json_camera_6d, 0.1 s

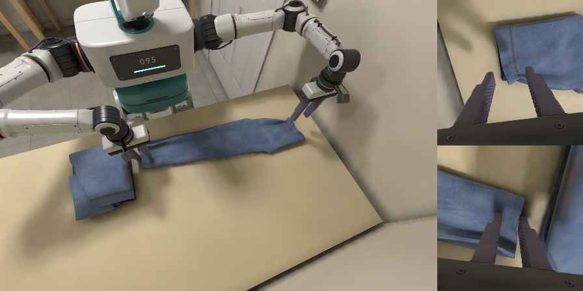R -273 42 771, 4 41 91, -94 32 -10, 27. L 319 -117 818, -13 47 87, -92 27 -28, 50. Base. Camera 1521, 9 -46 -89
{"right": {"position": [-0.273, 0.042, 0.771], "rotation": [0.330, 0.855, -0.401, -0.943, 0.317, -0.101], "gripper": 0.027}, "left": {"position": [0.319, -0.117, 0.818], "rotation": [0.365, 0.842, -0.397, -0.921, 0.266, -0.283], "gripper": 0.050}, "base": [0.000, 0.000, 0.000]}

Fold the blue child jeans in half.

{"right": {"position": [-0.270, 0.042, 0.773], "rotation": [0.330, 0.855, -0.401, -0.943, 0.317, -0.099], "gripper": 0.021}, "left": {"position": [0.319, -0.117, 0.818], "rotation": [0.365, 0.842, -0.397, -0.921, 0.266, -0.283], "gripper": 0.050}, "base": [0.000, 0.000, 0.000]}
